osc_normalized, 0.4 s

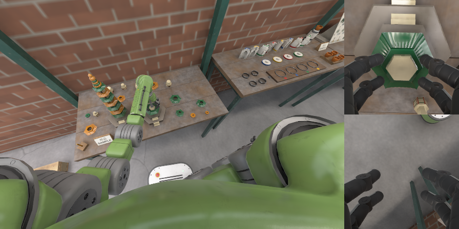R 168 -503 193, 0 0 -100, 58 81 0, 57, tips 18 -37 146, 18 36 147, -18 36 146, -18 -36 147. L 583 72 103, 1 -1 -100, -17 98 -1, 49, tips 19 32 146, 18 -32 146, -18 -33 146, -18 33 146. Base. Camera 97 -10 827, 48 -7 -87, -15 -99 0

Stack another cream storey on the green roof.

[0.000, 0.000, 0.000, 0.000, 0.000, 0.000, 0.09, 0.000, 0.000, 0.000, 0.000, 0.000, 0.000, 0.000, 0.000, 0.000, 0.000, 0.000, 0.000, -0.170, 0.328, 0.284, 0.003, 0.007, 0.127, 0.16, 0.000, -0.002, 0.000, 0.000, 0.004, 0.000, 0.000, 0.011, 0.006, 0.000, -0.009, 0.006, 0.000, 0.000, 0.000]
